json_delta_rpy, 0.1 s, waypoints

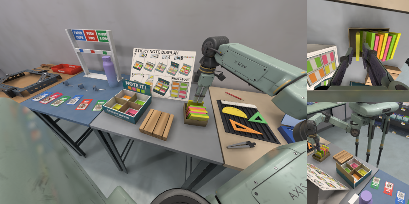R 715 112 109, 0 0 -100, -90 -44 0, 24. Base. Camera 225 50 443, 62 45 -64, 58 -81 0

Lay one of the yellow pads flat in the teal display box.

{"arm": {"position": {"x": -0.9, "y": -0.3, "z": -20.9}, "rotation": {"roll": -0.2, "pitch": 0.6, "yaw": 0.0}, "grip": 0.06}, "base": {"forward": 0.5, "left": 0.3, "turn_left": 0.0}}
